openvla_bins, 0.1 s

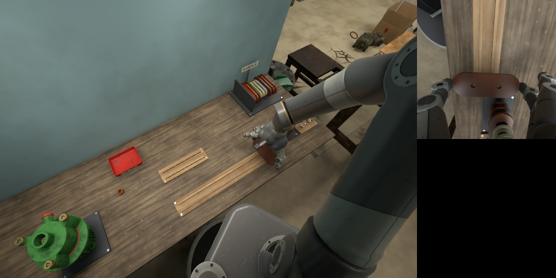R 256 51 873, -1 49 87, -53 -74 41, 141, tips 0 -84 176, 30 111 168, 0 80 178, -30 111 168. Base. Head 29 60. Camera 846, 0 -50 -87

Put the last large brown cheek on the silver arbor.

130 117 111 128 130 132 211 128 128 128 128 127 128 128 128 128 128 126 129 128 128 128 128 128
